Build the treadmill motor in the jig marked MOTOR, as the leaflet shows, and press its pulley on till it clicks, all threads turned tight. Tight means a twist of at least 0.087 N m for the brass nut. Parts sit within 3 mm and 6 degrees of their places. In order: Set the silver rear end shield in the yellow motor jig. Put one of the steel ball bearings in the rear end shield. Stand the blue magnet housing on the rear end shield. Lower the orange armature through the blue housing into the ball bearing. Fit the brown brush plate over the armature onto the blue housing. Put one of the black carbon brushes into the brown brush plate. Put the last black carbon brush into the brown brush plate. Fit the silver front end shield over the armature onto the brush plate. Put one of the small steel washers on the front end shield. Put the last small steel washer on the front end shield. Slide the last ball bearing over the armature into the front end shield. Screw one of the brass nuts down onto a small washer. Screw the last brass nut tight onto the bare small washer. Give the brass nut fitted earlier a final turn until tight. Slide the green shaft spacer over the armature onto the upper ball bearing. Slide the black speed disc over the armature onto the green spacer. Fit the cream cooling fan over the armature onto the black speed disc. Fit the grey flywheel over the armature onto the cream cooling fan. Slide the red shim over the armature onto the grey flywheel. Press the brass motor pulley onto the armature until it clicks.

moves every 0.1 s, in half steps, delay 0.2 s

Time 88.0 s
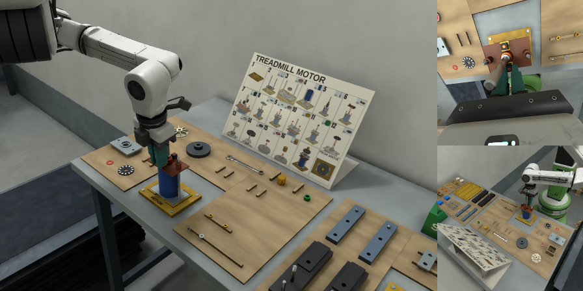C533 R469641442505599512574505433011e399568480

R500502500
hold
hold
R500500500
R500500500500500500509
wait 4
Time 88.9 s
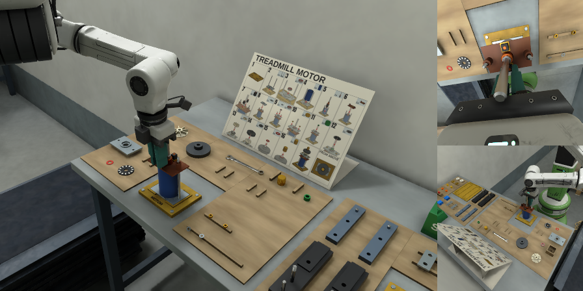C533 R469642442505600505574500432011e395567479

hold
hold
hold
R500476500
R500452500
R500430500
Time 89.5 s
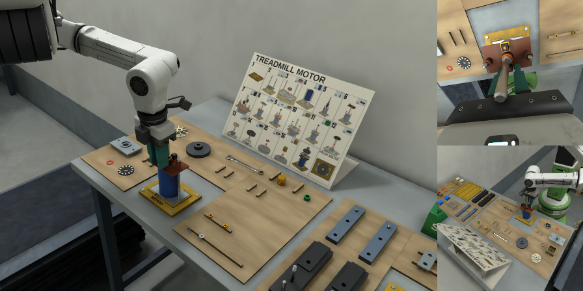C533 R469642443505600505574500432020e395567479

R499416498e501456510
R499408498e500458508
R497410503500496500500e494472502
R488422522500482500500e470492490
R475442543498464501540e445512477
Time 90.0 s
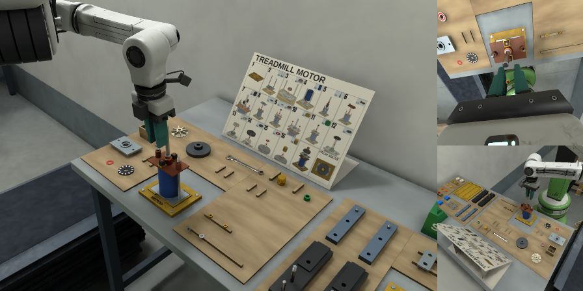C533 R469623442505600505574500432020e395557481

R462486568496444501540e422524462
R451530587496430501540
R447552595498422499540
R445554595498420499540
R445554595496422501540
